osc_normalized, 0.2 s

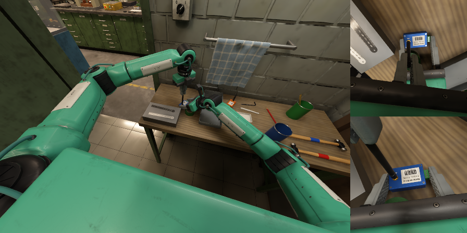R 661 109 820, 36 73 -58, 90 -44 1, 69. L 642 124 923, 1 1 -100, 75 -67 0, 6. Base. Camera 129 22 1359, 60 17 -78, 28 -96 0

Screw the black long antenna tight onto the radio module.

[0.000, 0.000, 0.000, 0.000, 0.000, 0.000, -0.08, 0.004, 0.000, 0.000, 0.007, 0.004, -0.662, 0.99, 0.000, 0.000, 0.000]
